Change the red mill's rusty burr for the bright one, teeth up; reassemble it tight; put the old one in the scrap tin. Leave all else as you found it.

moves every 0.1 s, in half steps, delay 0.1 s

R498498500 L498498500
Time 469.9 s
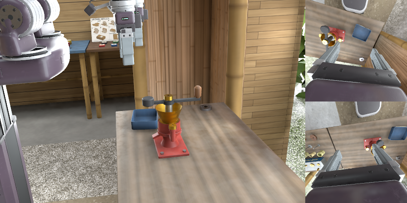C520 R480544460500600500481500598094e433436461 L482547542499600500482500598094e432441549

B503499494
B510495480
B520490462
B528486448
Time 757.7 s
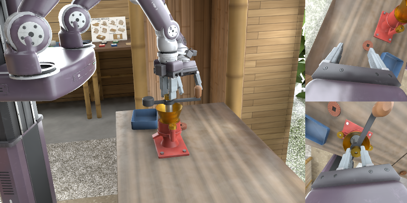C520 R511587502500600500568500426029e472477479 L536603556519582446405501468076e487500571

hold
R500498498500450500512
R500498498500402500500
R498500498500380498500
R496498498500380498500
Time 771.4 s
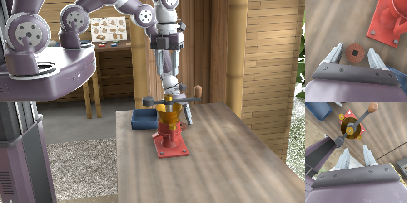C520 R510563489500600500591500460042e461461468 L523634538518582446405500468076e489521562

hold
hold
L498498498
hold
hold
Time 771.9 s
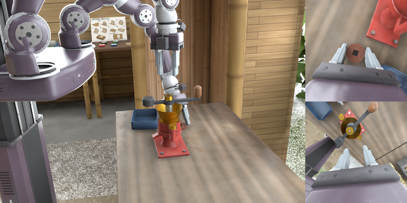C520 R510563489500600500591500460042e461461468 L523634538518582446405500468056e489521562

L498490498
L498482498500502500500
L496472498500516500500
L488464498500536500500
L476452504500558500500
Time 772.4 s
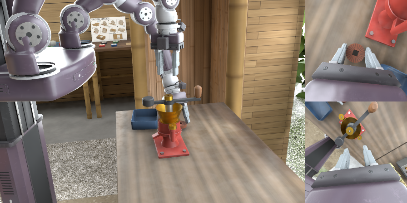C520 R510563489500600500591500460042e461461468 L522631538516582445404500473056e489519562

L460446510500578500500
L438452520500590502500
L420464528502596502500
Re502504500 L410472536502598502500e520474492
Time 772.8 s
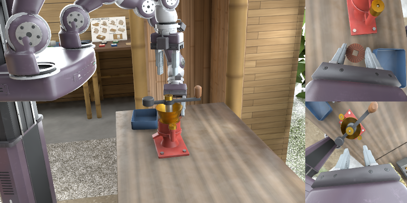C520 R510563489500600500591500460042e461461468 L512621541482582446405500532056e492511563

Re500504500 L406476540502598502500e526470488
Re500504500 L404478542500600502500e516470480
L410480542500598502500
Re504492500 L422492536502590502500
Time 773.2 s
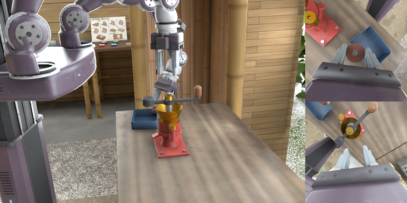C520 R510563489500600499591500460042e461462468 L493616550451582471449500586056e495504559

L436504528502578502500
L458510516500556502500
L476510508500536500500
L488506502
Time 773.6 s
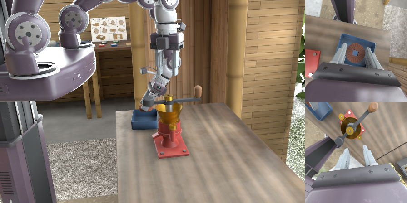C520 R510563489500600500591500460042e461461468 L483617555443582496492500600056e495504554

L494500500500506500500
L498498498
hold
hold
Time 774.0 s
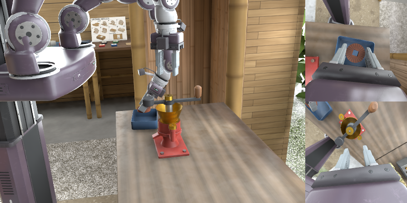C520 R510563489500600500591500460042e461461468 L482618555443582500500500600056e495504552

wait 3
L498496500502498500500
hold
L498498498500500500500
hold
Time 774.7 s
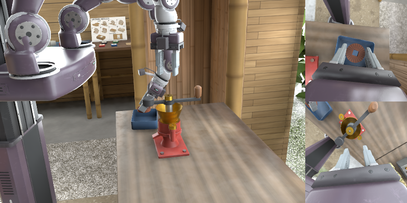C520 R510563489500600500591500460042e461461468 L481618555443582500499499600056e495504552

hold
L500514498500502500500
L500536498500504500500
L500554500
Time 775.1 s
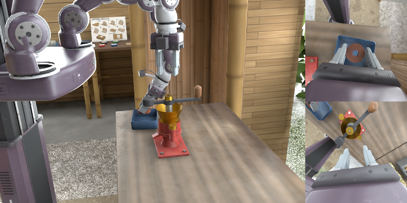C520 R510563489500600500591500460042e461461468 L482621555442582501500500600056e495506552

L500562500500502498500
L498550500
L498530498
L498512498
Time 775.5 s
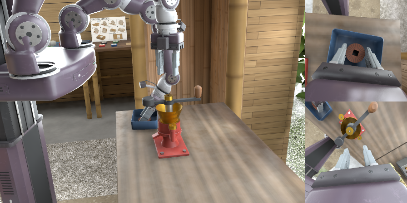C520 R510563489500600500591500460042e461461468 L482633555442582501502500600056e497518552

R496498498
hold
hold
L498500498502500500510
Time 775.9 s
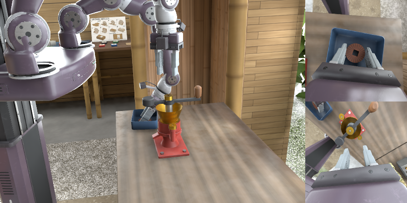C520 R510563489500600500591500460042e461461468 L482633555443582501502500600056e497519552

L498498498502500500512
hold
L498492498
L496480498
